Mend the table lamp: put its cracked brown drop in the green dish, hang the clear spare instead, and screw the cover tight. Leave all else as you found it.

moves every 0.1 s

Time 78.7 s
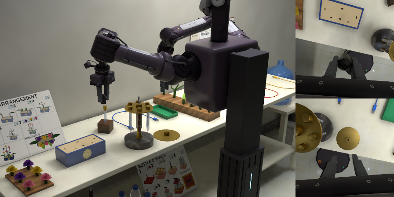C520 R522671753500600500550500587036e591580771 L451661681500600500563500578030e464583610

R468486466e464486476
R465496463e460492474
R464500463e459500473
R465502463e460505472
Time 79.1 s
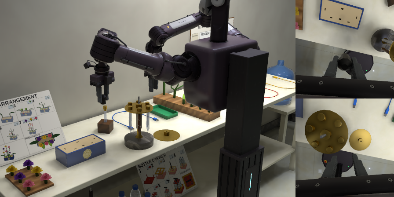C520 R506668738500600500550499587036e574576760 L451661681500600500562500578030e464583610

R466501463e463507471
R471502467e468507472
R476503474
R485503484
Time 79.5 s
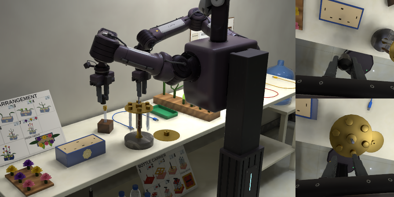C520 R492669723500600500550499587036e561579748 L451661681500600500563500578030e464582610

R493504491
R498503497
hold
hold
